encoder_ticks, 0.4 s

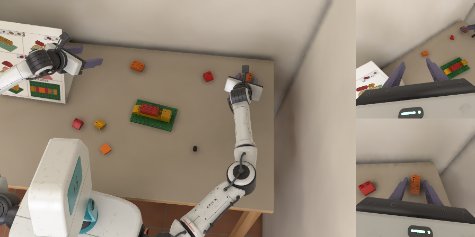R joints 93 36 -104 51 -104 39 32, 794 -373 23, 73 -7 -68, -9 -100 0, 54. L joints 109 47 -83 96 -98 71 34, 617 176 223, 65 -24 -72, -34 -94 1, 74. Torso joints 204. Base. Camera -165 -304 1520, 43 9 -90, 24 -97 2
3104,2462,868,2633,868,2486,2407,54,3287,2578,1108,3144,937,2861,2429,74,204,0,0,2048

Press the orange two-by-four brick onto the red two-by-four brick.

3103,2463,868,2634,867,2485,2408,14,3287,2578,1108,3144,937,2861,2430,74,204,0,0,2048
